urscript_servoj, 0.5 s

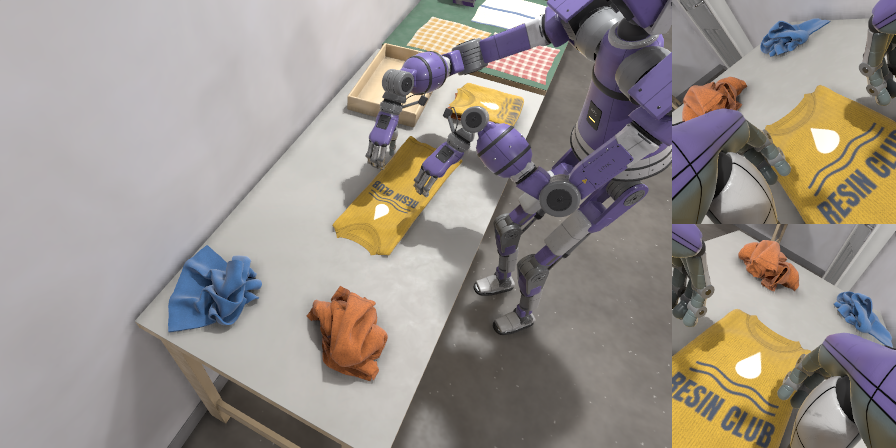R joints 66 31 -42 75 67 -65 -19, 583 -136 111, -8 8 -99, 72 69 0, 52, tips 15 13 124, 21 81 125, 4 81 126, -13 81 122. L joints 53 4 -50 98 -7 -103 75, 498 -13 111, 5 -9 -99, -88 -47 0, 52, tips 15 -13 124, 21 -80 125, 4 -80 125, -12 -80 122. Torso joints 484. Base. Camera 976 839 1091, -15 -61 -78, -97 24 0
servoj([1.1555, 0.5402, -0.7365, 1.3048, 1.1700, -1.1382, -0.3382]) # right
rq_move(116) # right
set_thumb([0.015, 0.013, 0.124]) # right
set_index([0.021, 0.081, 0.125]) # right
set_middle([0.004, 0.081, 0.126]) # right
set_ring([-0.013, 0.081, 0.122]) # right
servoj([0.9178, 0.0717, -0.8773, 1.7166, -0.1208, -1.7958, 1.3134]) # left
rq_move(116) # left
set_thumb([0.015, -0.013, 0.124]) # left
set_index([0.021, -0.080, 0.125]) # left
set_middle([0.004, -0.080, 0.125]) # left
set_ring([-0.012, -0.080, 0.122]) # left
set_torso([0.484])
set_base([0.000, 0.000, 0.0000])

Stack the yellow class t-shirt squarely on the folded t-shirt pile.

servoj([1.1534, 0.4566, -0.7442, 1.0822, 1.2508, -1.0898, -0.6055]) # right
rq_move(115) # right
set_thumb([0.015, 0.013, 0.125]) # right
set_index([0.021, 0.080, 0.125]) # right
set_middle([0.004, 0.082, 0.125]) # right
servoj([0.8813, 0.0172, -0.9217, 1.5540, -0.1857, -1.6890, 1.4416]) # left
rq_move(117) # left
set_thumb([0.015, -0.013, 0.125]) # left
